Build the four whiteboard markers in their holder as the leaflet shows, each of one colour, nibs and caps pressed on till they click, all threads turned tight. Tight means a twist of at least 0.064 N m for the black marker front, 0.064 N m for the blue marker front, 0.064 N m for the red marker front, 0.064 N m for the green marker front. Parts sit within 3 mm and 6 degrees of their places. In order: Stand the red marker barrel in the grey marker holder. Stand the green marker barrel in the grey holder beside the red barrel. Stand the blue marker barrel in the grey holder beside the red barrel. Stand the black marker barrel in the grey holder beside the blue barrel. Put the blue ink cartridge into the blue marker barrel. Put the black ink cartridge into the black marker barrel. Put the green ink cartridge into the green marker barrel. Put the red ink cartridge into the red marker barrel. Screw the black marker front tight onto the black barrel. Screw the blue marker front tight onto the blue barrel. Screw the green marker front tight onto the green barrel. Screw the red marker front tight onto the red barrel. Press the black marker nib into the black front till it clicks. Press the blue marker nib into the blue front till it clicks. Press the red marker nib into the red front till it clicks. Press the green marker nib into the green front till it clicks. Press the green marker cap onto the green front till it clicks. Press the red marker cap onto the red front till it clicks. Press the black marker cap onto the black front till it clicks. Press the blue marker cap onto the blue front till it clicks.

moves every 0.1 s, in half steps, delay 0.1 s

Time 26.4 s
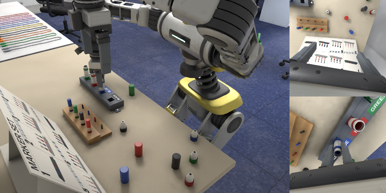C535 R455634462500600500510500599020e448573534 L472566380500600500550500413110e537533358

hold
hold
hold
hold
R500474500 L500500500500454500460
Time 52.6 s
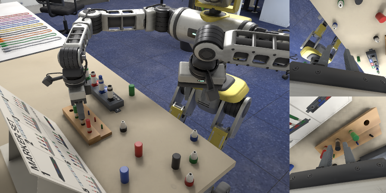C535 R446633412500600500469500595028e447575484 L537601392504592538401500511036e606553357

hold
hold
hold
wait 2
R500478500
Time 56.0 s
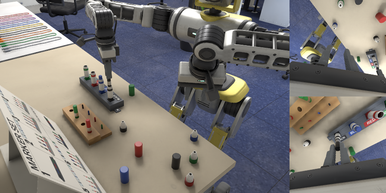C535 R466617448500600500469500595013e447569518 L537601392504592538401500511036e606553357

R501538502
R500530500
R500520500
R500512500
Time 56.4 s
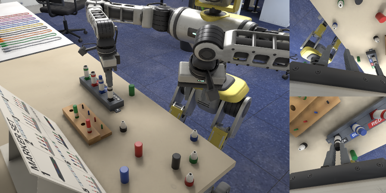C535 R466625449500600500469500595013e447572518 L537601392504592538401500511036e606553357

hold
R500502500
hold
hold
R500502500500500500511
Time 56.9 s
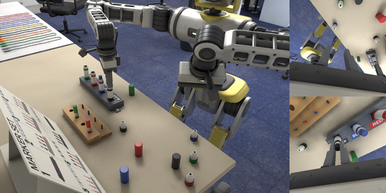C535 R466626448500600500469500595013e447573518 L537601392504592538401500511036e606553357

hold
hold
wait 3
R500478500
R496456495
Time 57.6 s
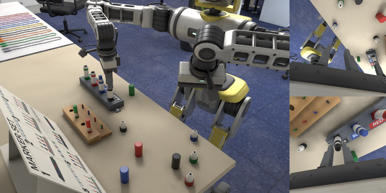C535 R466626448500600500469500595024e447573518 L537601392504592538401500511036e606553357

R476452476e498474481
R454462457500500500504e496478465
R441476444
R436490438
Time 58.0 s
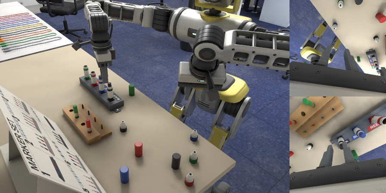C535 R461617444500600500469500595028e446569514 L537601392504592538401500511036e606553357

R435500437500500500500
R435508437
R436520438
R442532446
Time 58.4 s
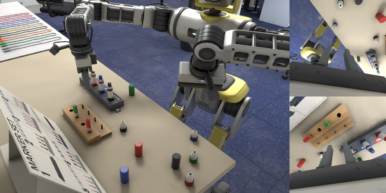C535 R447616430501600500469500595028e445569502 L537601392504593538401500511036e606553357

R462540464
R481542482
R492528493
hold
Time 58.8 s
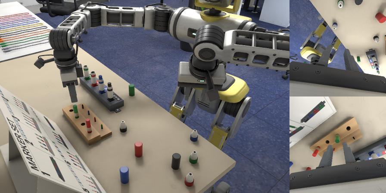C535 R438624422501600500469500595028e446572493 L537601392504593538401500511036e606553357

hold
hold
R500516500
R500530500e500502500
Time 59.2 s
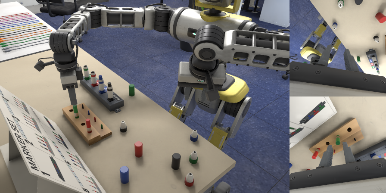C535 R438625421500600500469500595028e446572493 L537601392504592538401500511036e606553357

R498532501e500504503
R500524500
R500518500
R500514500
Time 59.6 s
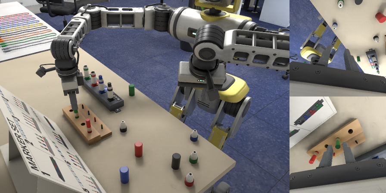C535 R438631421500600500469500595028e445574493 L537601392504592538401500511036e606553357

R500508500
hold
hold
R500500500500500500479
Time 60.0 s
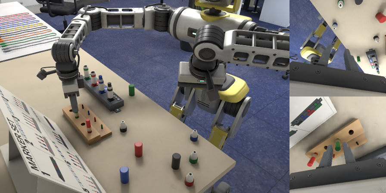C535 R438633421500600500469500595028e445575493 L537601392504592538401500511036e606553357

hold
hold
hold
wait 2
R500478500
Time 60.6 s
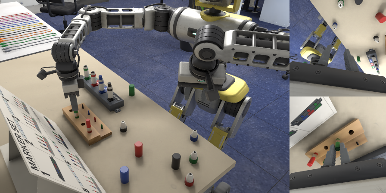C535 R438633421500600500469500595013e445575493 L537601392504592538401500511036e606553357

R501452502
R501426507
R498416517
R497420538
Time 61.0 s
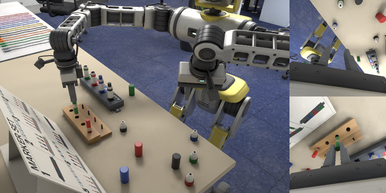C535 R438621423500600499469501595013e445571494 L537601392504592538401500511036e606553357

R495436562
R495454581
R495470591
R494482593
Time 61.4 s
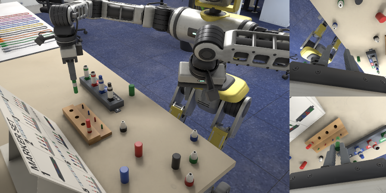C535 R437609437500600499469501595013e446567506 L537601392504592538401500511036e606553357

R494488593
R494492596
R494494596
R494496596
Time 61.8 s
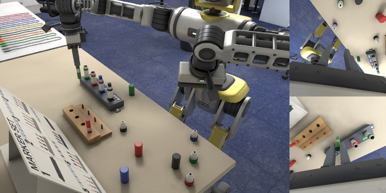C535 R436606458500600499469501595013e449569525 L537601392504592538401500511036e606553357

R494498596
R493498595
R493498592
R496500576
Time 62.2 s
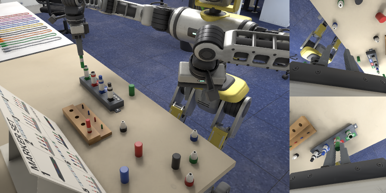C535 R434605480500600499469501595013e457573542 L537601392504592538401500511036e606553357

R497500558
R498500530
hold
hold
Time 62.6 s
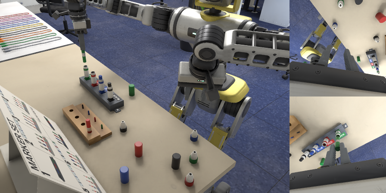C535 R434605490500600499469501595013e464576551 L537601392504592538401500511036e606553357

R500500500
hold
R500506500
R500514500
R500518500
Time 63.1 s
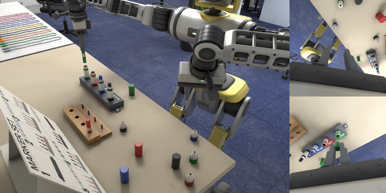C535 R434606490500600500469500595013e464576551 L537601392504592538401500511036e606553357

R500518500
R500518500
R500520500
R500526500
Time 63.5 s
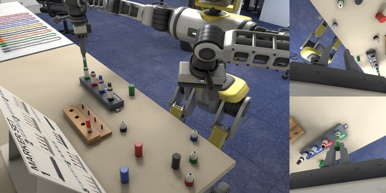C535 R434610490500600500469500595013e465576552 L537601392504592538401500511036e606553357

R500532500
R500540500e506508508
R500546500e507508505
R500542500e507506505
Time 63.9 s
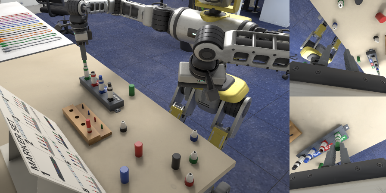C535 R434619490500600500469500595013e466577553 L537601392504592538401500511036e606553357

R500534500e505502503
R500524500e504502502
R500516500
R500508500
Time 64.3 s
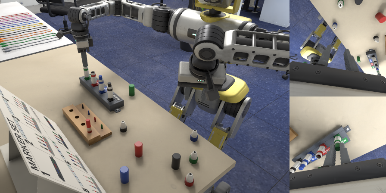C535 R434625490500600500469500595013e467578554 L537601392504592538401500511036e606554357

hold
hold
R500502500500500500511
hold
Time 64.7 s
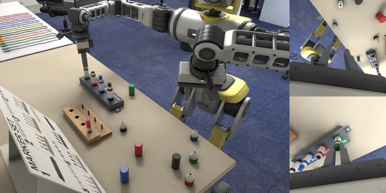C535 R434626490500600500469500595013e467578554 L537601392504592538401500511036e606554357

hold
hold
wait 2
R500476500
R501454492
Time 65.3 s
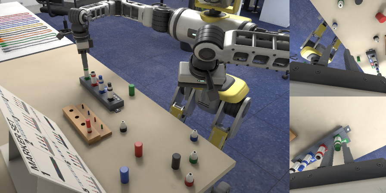C535 R434626490500600500469500595024e467578554 L537601392504592538401500511036e606554357

R509456457
R516468424500500500504
R520480408e451480431
R522488404e452476426
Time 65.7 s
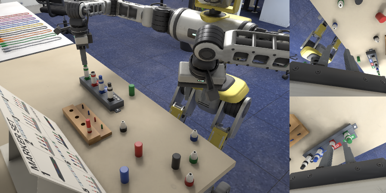C535 R436617478500600500469500595028e461576548 L537601392504592538401500511036e606554357

R522494404e457478422
R522498404500500500500e461478418
R522498404
R522500402
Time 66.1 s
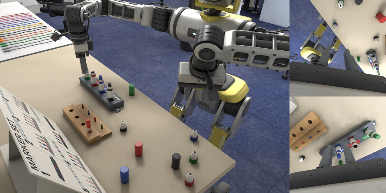C535 R441616457500600500469500595028e451571531 L537601392504592538401500511036e606553357

R523502403
R523502403
R522502404
R522504404
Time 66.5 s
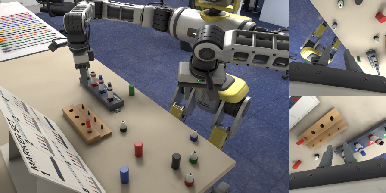C535 R446616435500600500469500595028e446568510 L537601392504593538401500511036e606553357

R522508404
R522510404e512494405
R522518404e518494407
R519524411
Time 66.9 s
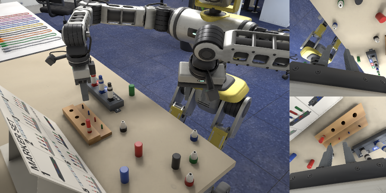C535 R451618414500600501469500595028e447567489 L537601392504593538401500511036e606553357

R513534436
R507540464
R502526486
hold
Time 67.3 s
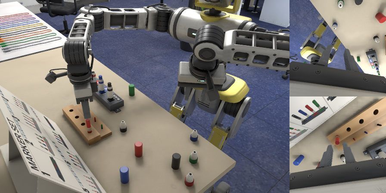C535 R454625402500600501469500595028e450569474 L537601392504593538401500511036e606553357

hold
hold
R500500500
R500508500
R500522500
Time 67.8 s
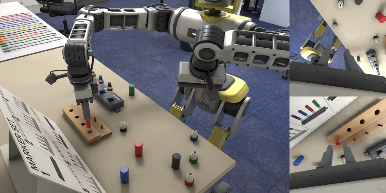C535 R453625402500600500469500595028e450570474 L537601392504592538401500511036e606553357

R500530500
R500528500
R500522500
R500518500
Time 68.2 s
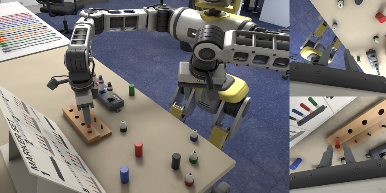C535 R453631402500600500469500595028e450572474 L537601392504592538401500511036e606553357

R500512500
hold
R500500500
R500500500500500500479
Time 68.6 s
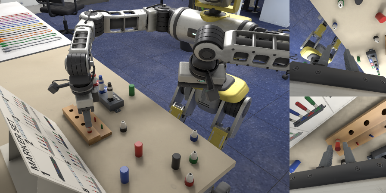C535 R453634402500600500469500595028e450573474 L537601392504592538401500511036e606553357

hold
hold
hold
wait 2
R500476500
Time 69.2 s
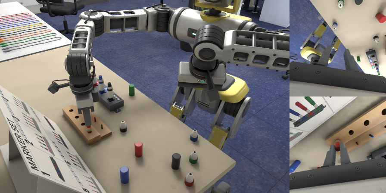C535 R453634402500600500469500595013e450573474 L537601392504592538401500511036e606553357

R501448502
R500422510
R496412524
R493420549
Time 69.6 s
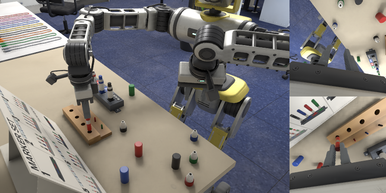C535 R453623403500600500469500595013e450569475 L537601392504592538401500511036e606553357

R491440573
R489460590
R488474598
R488482601
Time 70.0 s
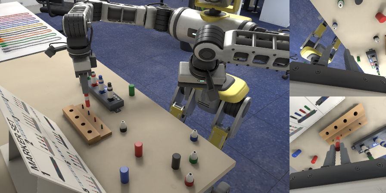C535 R452609417500600499469500595013e447564489 L537601392504592538401500511036e606553357

R488488601
R486494602
R486498602e512506600
R487498604e519510599
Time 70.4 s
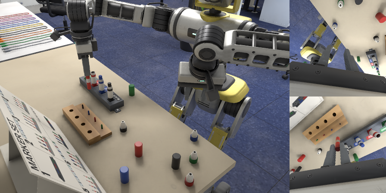C535 R449606440500600499469500595013e446565511 L537601392504592538401500511036e606553357

R489498603
R488500601
R487500600
R490500584
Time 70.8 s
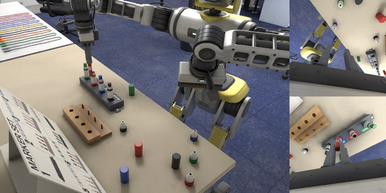C535 R446606462500600499469500595013e452569532 L537601392504592538401500511036e606553357

R493500562
R495500532
hold
hold
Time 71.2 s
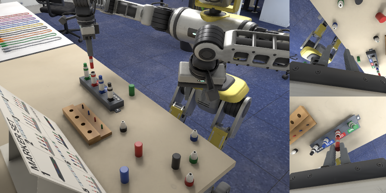C535 R445606476500600500469500595013e458573544 L537601392504592538401500511036e606553357

hold
R502508499
R502516499
R500518500
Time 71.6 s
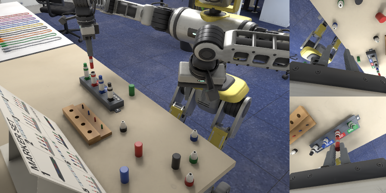C535 R445606476500600500469500595013e458573544 L537601392504592538401500511036e606553357

R500518500
R500520500
R500522500
R500528500
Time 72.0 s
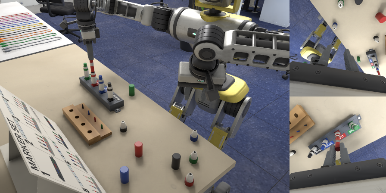C535 R445611476500600500469500595013e459574544 L537601392504592538401500511036e606553357

R500536500
R500544500
R502546499
R500540500
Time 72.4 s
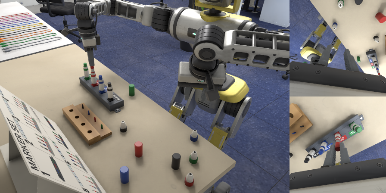C535 R445618476500600500469500595013e460575546 L537601392504592538401500511036e606553357

R500530500
R500520500
R500512500
hold
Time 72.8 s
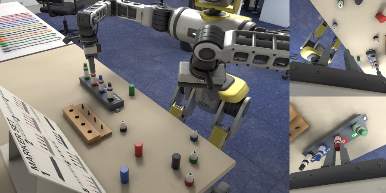C535 R445626476500600500469500595013e460576546 L537601392504592538401500511036e606553357

hold
R500500500500500500511
hold
hold
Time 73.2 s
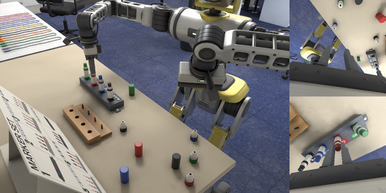C535 R445626476500600500469500595024e460576546 L537601392504592538401500511036e606553357

hold
R500476500
R504454492500496500500
R522454463500486500500
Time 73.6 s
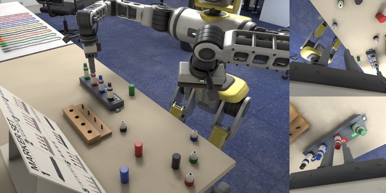C535 R445623476500600500469500595024e460576546 L537601392504592538401500511036e606553357

R537466433500478500518
R546480416500474500500e459474425
R549490413500474500500
R551496412500474500500
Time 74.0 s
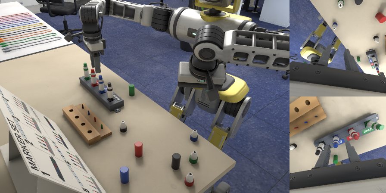C535 R453616461500600500453500588042e453572535 L537601392504592538401500511036e606553357

R551500412500472497500
R551502412499472498500
R551504412498474501500e488480400
R549508413500474500500
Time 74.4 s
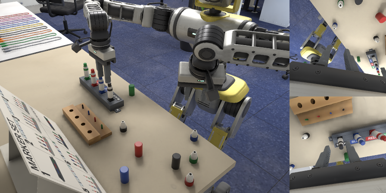C535 R464616441500600500436500577042e446568514 L537601392504593538401500511036e606553357

R549512413499474498500
R547520415499474498500
R545530419498474501500
R540550428498474501500
